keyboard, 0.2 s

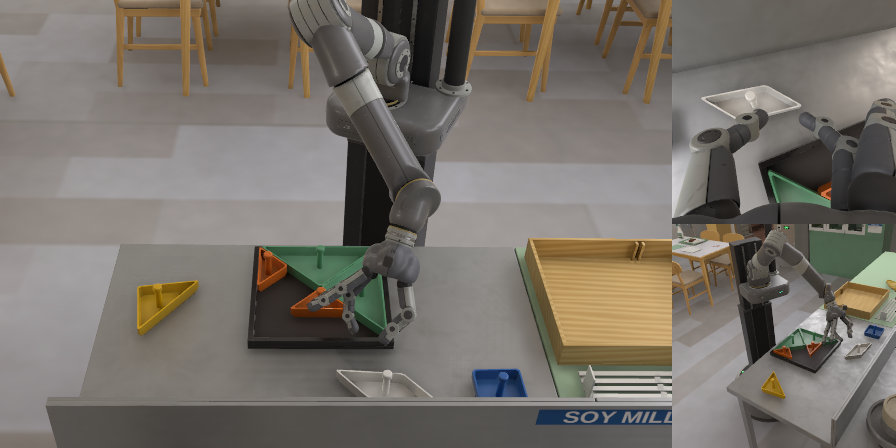R 108 1189 1169, -30 72 -63, -93 -8 35, 42, tips 0 -34 176, 30 117 164, 0 31 178, -30 124 157. Base. Camera 1301, 2 62 78, 100 -3 0

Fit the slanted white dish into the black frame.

> d14 f2 s24 i1 q11 x1
